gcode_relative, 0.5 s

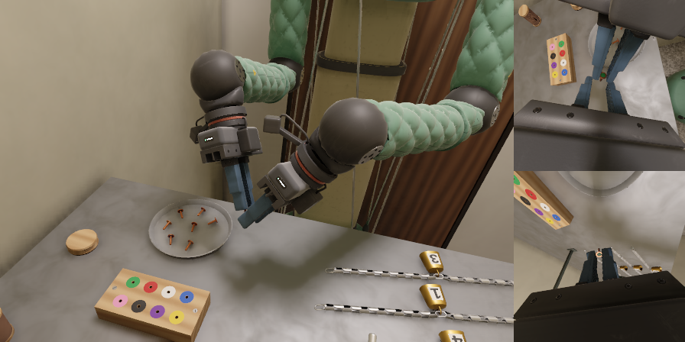R 633 -229 123, 50 35 -79, -85 38 -37, 11. L 650 -210 108, 8 -59 -80, -84 39 -37, 27. Camera 1045 -149 479, -81 -12 -57, -19 98 5

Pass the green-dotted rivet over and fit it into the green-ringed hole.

T1 G91 G1 X16.8 Y-31.9 Z-0.5 A-5.7 B6.4 C4.6 S0.0
T2 G91 G1 X4.1 Y5.5 Z-4.4
